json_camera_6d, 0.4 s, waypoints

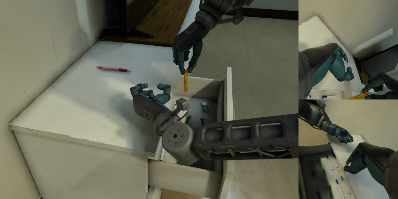R 111 -91 757, 0 82 57, -91 23 -33, 1, tips 15 34 125, 16 57 126, 6 44 67, -10 41 60. L 12 -42 701, 22 -61 76, 97 6 -24, 14, tips 18 -26 107, 17 -67 108, 7 -43 74, -10 -40 66. Camera 918, 0 -81 -58
{"right": {"position": [0.111, -0.091, 0.757], "rotation": [0.408, 0.522, -0.749, -0.913, 0.234, -0.334], "gripper": 0.001, "thumb": [0.015, 0.034, 0.125], "index": [0.016, 0.057, 0.126], "middle": [0.006, 0.044, 0.067], "ring": [-0.010, 0.041, 0.060]}, "left": {"position": [0.012, -0.042, 0.701], "rotation": [-0.099, -0.789, -0.607, 0.970, 0.059, -0.235], "gripper": 0.014, "thumb": [0.018, -0.026, 0.107], "index": [0.017, -0.067, 0.108], "middle": [0.007, -0.043, 0.074], "ring": [-0.010, -0.040, 0.066]}}

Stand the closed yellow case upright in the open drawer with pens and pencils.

{"right": {"position": [0.140, -0.078, 0.761], "rotation": [0.672, 0.418, -0.611, -0.741, 0.381, -0.553], "gripper": 0.000, "thumb": [0.016, 0.042, 0.123], "index": [0.017, 0.050, 0.124], "middle": [0.006, 0.044, 0.067], "ring": [-0.010, 0.041, 0.060]}, "left": {"position": [0.012, -0.043, 0.695], "rotation": [-0.099, -0.787, -0.609, 0.970, 0.060, -0.236], "gripper": 0.014, "thumb": [0.018, -0.026, 0.107], "index": [0.018, -0.067, 0.108], "middle": [0.007, -0.043, 0.074], "ring": [-0.010, -0.040, 0.065]}}
